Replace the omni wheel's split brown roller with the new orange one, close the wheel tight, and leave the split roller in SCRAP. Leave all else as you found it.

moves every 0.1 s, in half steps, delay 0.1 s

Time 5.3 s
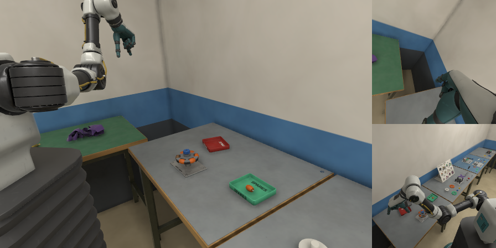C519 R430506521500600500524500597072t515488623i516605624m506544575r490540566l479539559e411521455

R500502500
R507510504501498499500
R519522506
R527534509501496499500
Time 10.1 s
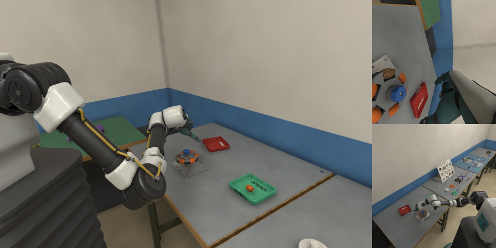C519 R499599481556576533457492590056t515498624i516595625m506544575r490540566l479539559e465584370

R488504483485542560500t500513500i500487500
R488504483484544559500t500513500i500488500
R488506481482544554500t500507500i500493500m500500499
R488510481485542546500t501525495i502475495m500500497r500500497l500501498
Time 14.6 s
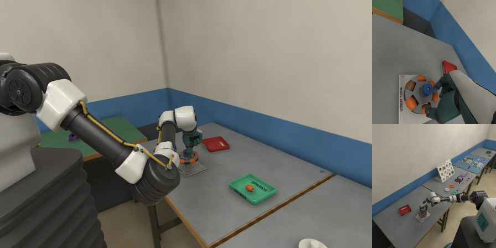C519 R495611465501600500516500599021t514523624i514574626m506543574r490540567l478539560e473577365

R474496560i503487499
R531496543
R568498503i500499500
R559498460
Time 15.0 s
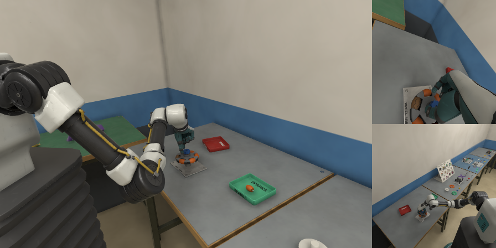C519 R489611474500600500515500599021t517521625i516570625m506543574r490540567l478539560e464584377

R522498441t489508499
R460498460
R425496496t499501500
R436496539t501500500
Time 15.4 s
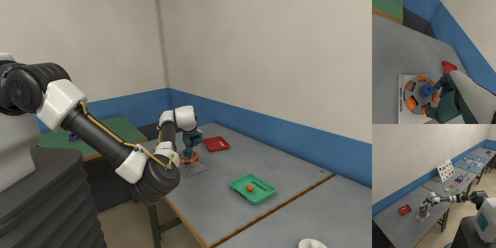C519 R495611465501600500516500599020t514523624i514573626m506543574r490540567l478539560e473577365

R475496559i503487499
R533496541
R568498503i500499500
R558498461
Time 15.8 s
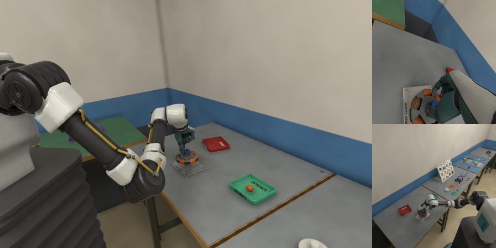C519 R489611474500600500515500599021t518521625i516570625m506543574r490540567l478539560e464584376

R520498440t489507499
R462498459t495505499
R425494496t499501500
R435496541t501500500
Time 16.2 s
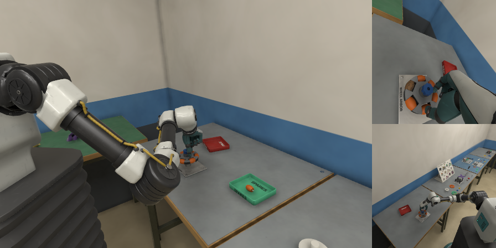C519 R495611465501600500516500599021t514523624i514574626m506543574r490540567l478539560e473577365

R472496559i503487499
R533496541
R570498505i500499499
R561498461
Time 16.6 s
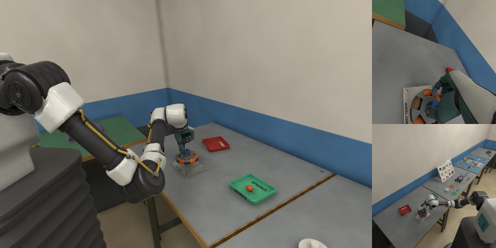C519 R489611474500600500515500599020t517522624i516570625m506543574r490540567l478539560e464584376

R522498441t490508499i499501500
R459498459
R423496497t499501500
R436496539
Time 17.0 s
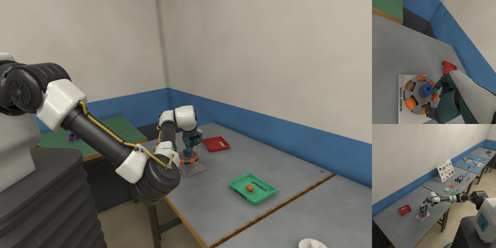C519 R495611465501600500516500599020t514523624i514573625m506543575r490540567l478539560e473577365

R472496556i503487499
R514496532t501500500
R534498490i500498500
R530500476i499500500
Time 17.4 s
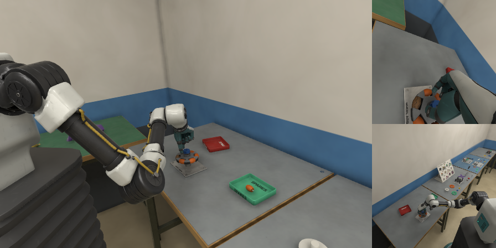C519 R488611474500600500515500599019t515523624i516570625m506543574r490540567l478539560e464584375

R512496487
hold
hold
hold
